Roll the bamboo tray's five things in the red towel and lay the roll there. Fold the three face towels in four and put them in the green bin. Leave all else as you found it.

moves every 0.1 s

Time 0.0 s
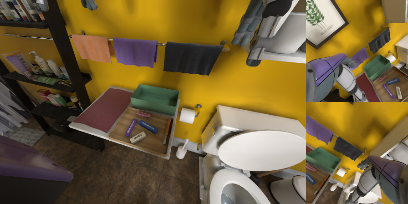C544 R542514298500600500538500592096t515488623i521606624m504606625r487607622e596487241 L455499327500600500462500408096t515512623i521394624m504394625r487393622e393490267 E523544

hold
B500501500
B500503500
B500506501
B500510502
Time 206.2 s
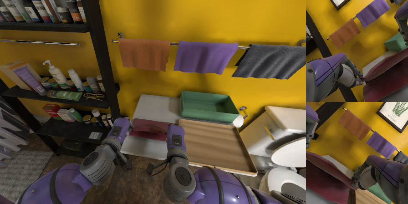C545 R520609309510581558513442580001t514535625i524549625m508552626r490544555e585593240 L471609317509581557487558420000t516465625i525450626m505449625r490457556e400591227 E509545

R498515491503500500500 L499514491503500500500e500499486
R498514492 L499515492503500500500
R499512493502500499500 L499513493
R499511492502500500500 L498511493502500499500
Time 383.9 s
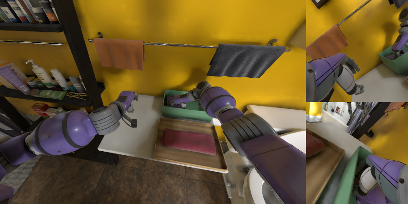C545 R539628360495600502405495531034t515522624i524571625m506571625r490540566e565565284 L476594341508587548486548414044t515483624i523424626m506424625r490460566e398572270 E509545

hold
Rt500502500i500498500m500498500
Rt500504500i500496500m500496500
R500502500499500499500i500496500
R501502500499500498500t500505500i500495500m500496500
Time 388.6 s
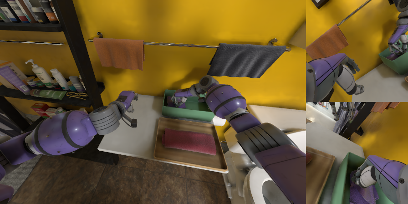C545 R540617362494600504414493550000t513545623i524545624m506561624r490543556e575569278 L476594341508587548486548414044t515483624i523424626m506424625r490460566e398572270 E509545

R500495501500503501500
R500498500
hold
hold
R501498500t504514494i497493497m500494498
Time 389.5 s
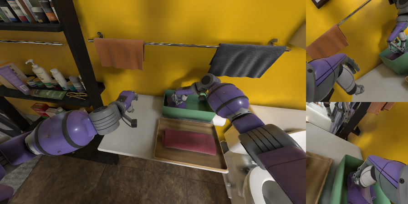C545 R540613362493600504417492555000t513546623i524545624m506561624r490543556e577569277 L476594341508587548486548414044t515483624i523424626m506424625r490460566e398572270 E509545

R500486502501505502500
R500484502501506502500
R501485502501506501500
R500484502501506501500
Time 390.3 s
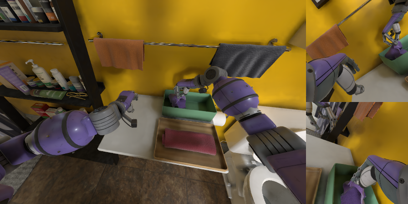C545 R540600364490599509428487568000t513546623i524544624m507561624r490543556e582568275 L476594341508587548486548414044t515483624i523424626m506424625r490460566e398572270 E509545

R500481500501508505500
R500481499501509506500
R500479498501510507500
R499478497501510507500e509499494
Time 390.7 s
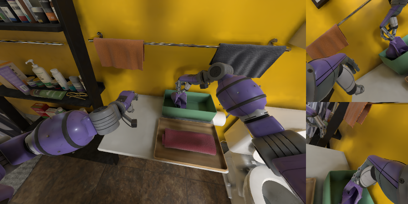C545 R539591364483598512439480576000t513546623i524544624m507561624r490543556e584569273 L476594341508587548486548414044t515483624i523424626m506424625r490460566e398572270 E509545

R499479497501509507500e509499494
R499478498501510507500
R499480497501510507500
R499478497502509507500i497494497
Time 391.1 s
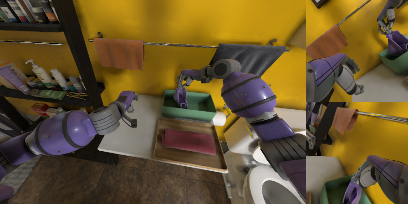C545 R538582363475595517453473584000t512546623i524544624m507561624r490543556e588569271 L476594341508588548486548414044t515483624i523424626m506424625r490460566e398572270 E509545

R499478497503509507500
R499478497503509508500
R499478496502508508500
R498478494501507508500
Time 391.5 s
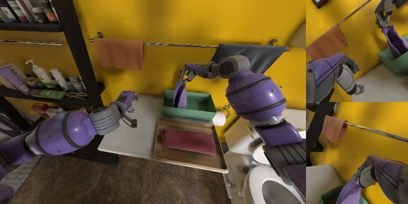C545 R538573362467592524467466588000t512546622i523544623m507562624r490543556e589571269 L476594341508587548486548414044t515483624i523424626m506424625r490460566e398572270 E509545

R498477493502507508500
R498477492502507508500
R498476492502507509500
R497477492502506509500
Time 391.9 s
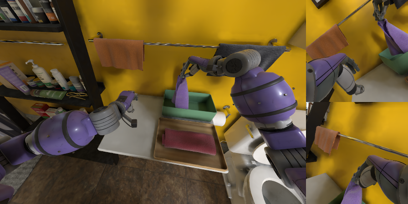C545 R537563359459586530481460590000t512546622i523544623m507562624r490543556e590572267 L476594341508587548486548414044t515483624i523424626m506424625r490460566e398572270 E509545

R498477492502506509500
R497476492502506508500
R497477492503505508500
R497477492503505507500
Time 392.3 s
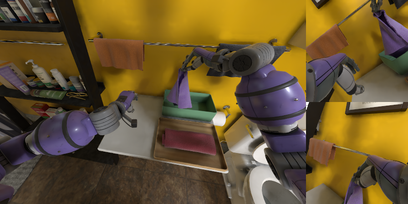C545 R535552355452580537494455589000t512546622i523544623m507562625r490543556e590573266 L476594341508587548486548414044t515483624i523424626m506424625r490460566e398572270 E509545

R498477491503504507500
R498476490502504506500
R497477490501503505500
R497477491502503505500
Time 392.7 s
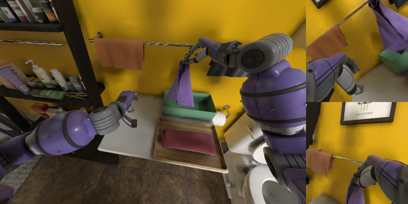C545 R534542352447574542503452588000t512546622i523544623m507562625r490543556e589573267 L476594341508587548486548414044t515483624i523424626m506424625r490460566e398572270 E509545

R497478491502503505500
R497477490501503505500
R497478490501502504500
R498480491501502504500
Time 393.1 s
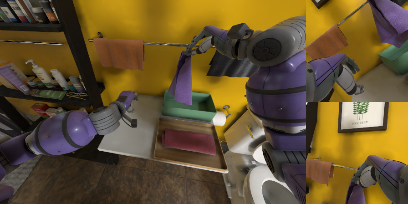C545 R533533348444569546510451587000t512546622i523544623m507562625r490543556e588571269 L476594341508587548486548414044t515483624i523424626m506424625r490460566e398572270 E509545

R498484493501502503500
R499489495501502502500
R499493497
hold
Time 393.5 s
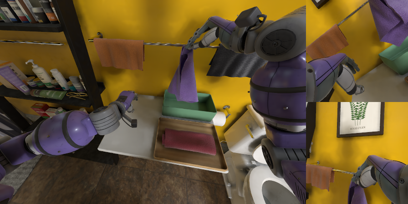C545 R532528346443567548514450586000t512546622i523544623m507562625r490543556e588570270 L476594341508587548486548414044t515483624i523424626m506424625r490460566e398572270 E509545

hold
hold
R500500500500500501500
hold
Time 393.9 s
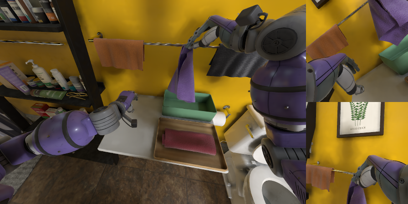C545 R532527345443566548514450586000t512546622i523544623m507562625r490543556e588570271 L476594341508587548486548414044t515483624i523424626m506424625r490460566e398572270 E509545

hold
hold
hold
hold
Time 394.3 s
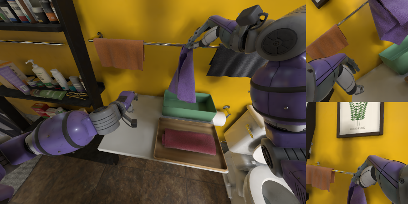C545 R532527345442566548514450586000t512546622i523544623m507562625r490543556e588570270 L476594341508587548486548414044t515483624i523424626m506424625r490460566e398572270 E509545

hold
hold
hold
hold
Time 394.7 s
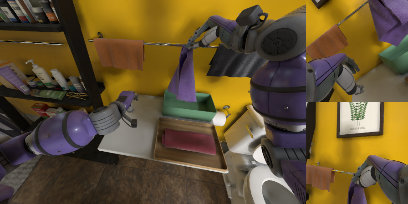C545 R532527345442566548514450586000t512546622i523544623m507562625r490543556e588570270 L476594341508587548486548414044t515483624i523424626m506424625r490460566e398572270 E509545

hold
hold
hold
hold
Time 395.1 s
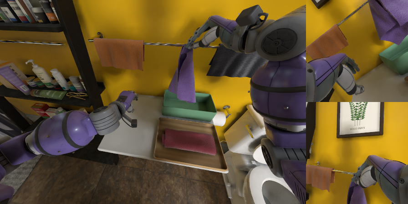C545 R532527345442566548514450586000t512546622i523544623m507562625r490543556e588570270 L476594341508587548486548414044t515483624i523424626m506424625r490460566e398572270 E509545

hold
hold
hold
hold
